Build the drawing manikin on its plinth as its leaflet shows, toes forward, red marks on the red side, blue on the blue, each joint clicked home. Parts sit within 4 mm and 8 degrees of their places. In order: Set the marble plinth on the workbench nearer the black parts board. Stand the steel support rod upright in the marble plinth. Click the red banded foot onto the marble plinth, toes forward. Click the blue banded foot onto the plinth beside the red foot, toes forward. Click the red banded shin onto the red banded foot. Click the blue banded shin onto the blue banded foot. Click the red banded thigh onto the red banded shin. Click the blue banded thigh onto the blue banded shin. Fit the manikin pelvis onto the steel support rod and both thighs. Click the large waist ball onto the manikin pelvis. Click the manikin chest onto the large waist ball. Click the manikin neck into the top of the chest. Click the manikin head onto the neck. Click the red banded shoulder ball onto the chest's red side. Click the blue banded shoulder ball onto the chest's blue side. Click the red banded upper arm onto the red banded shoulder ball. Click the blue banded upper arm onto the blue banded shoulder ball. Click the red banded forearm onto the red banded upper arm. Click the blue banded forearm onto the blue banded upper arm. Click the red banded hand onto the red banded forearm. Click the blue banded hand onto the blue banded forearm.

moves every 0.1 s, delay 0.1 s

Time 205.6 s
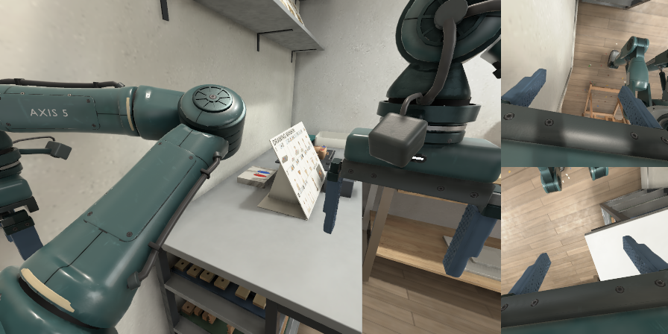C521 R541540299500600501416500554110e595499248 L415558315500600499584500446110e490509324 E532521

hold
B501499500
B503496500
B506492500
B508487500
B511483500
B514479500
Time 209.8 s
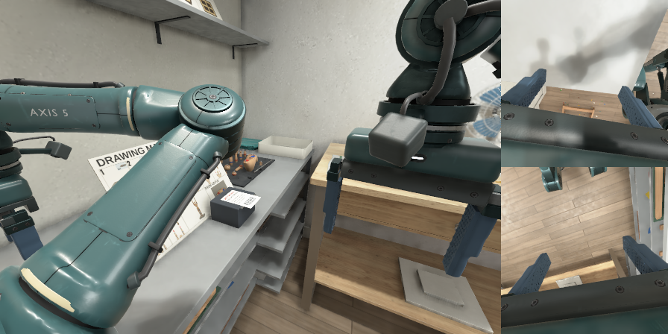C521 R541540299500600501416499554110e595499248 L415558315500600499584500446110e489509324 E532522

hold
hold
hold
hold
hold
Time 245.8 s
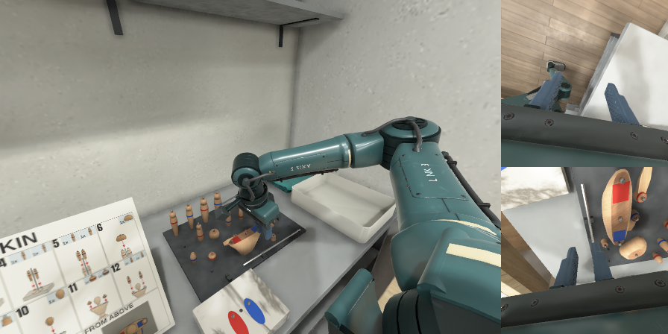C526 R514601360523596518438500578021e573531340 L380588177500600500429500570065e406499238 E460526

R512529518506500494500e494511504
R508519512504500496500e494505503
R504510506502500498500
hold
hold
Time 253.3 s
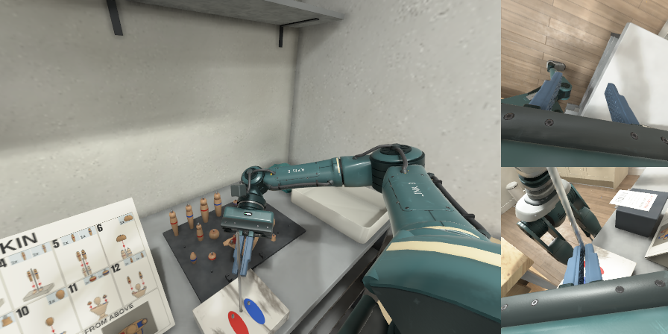C526 R497589320482547414402499520005e574542341 L380588177500600500429500570065e406499238 E460526

R500506500
R500502500
hold
hold
R500500500500500500519
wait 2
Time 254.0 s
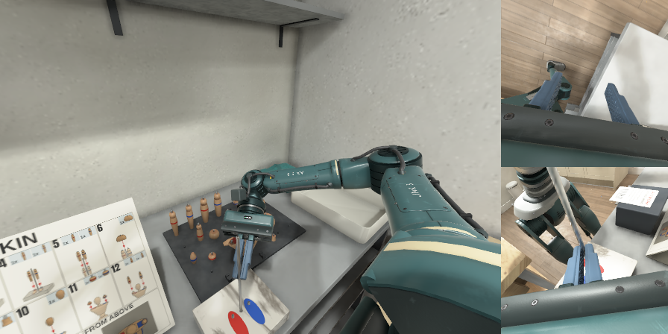C526 R497591320482547414402499520005e573543341 L380588177500600500429500570065e406499238 E460526

hold
hold
hold
hold
hold
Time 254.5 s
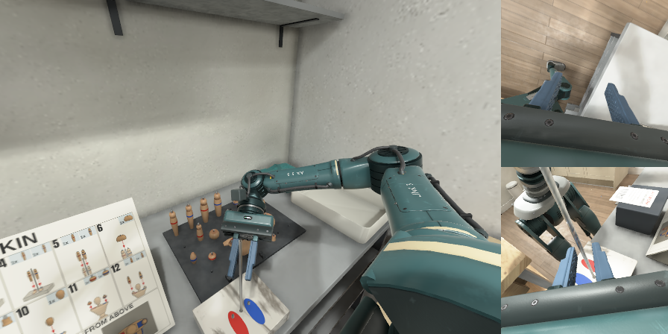C526 R497591320482547414402499520024e573543341 L380588177500600500429500570065e406499238 E460526

R502496509
R504493519
R503492526501502500500
R501493528503505499500
R498497525506509498500
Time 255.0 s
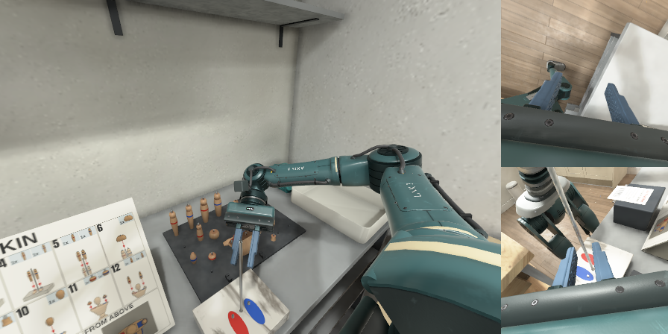C526 R498589327481548414402499521024e573543341 L380588177500600500429500570065e406499238 E460526

R495501521508512498508
R493502521509513497500
R492503522510514496500
R493503523510515495500
R493503523510516495500e507492496
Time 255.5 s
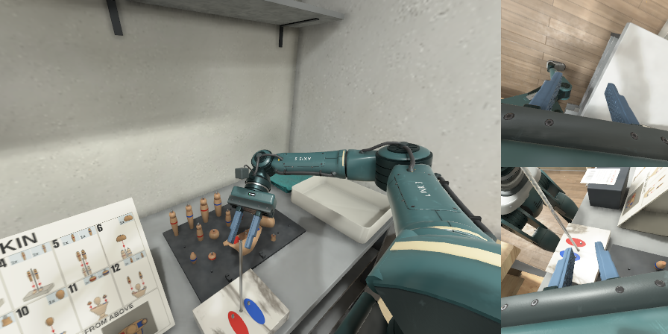C526 R496588339467561428409500542032e576541340 L380588177500600500429500570065e406499238 E460526

R493502523510516494500
R494502523510515493500
R495503523509515493500
R495503524508515493500
R495502524508515492500
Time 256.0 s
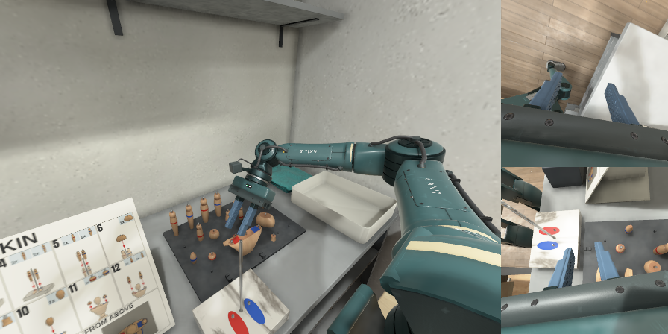C526 R492590352457576452425500566032e578538338 L380588177500600500429500570065e406499238 E460526

R494502523508516492500
R495503521507516492500
R497503519506515491500
R498504518506515491500
R498505515505516491500
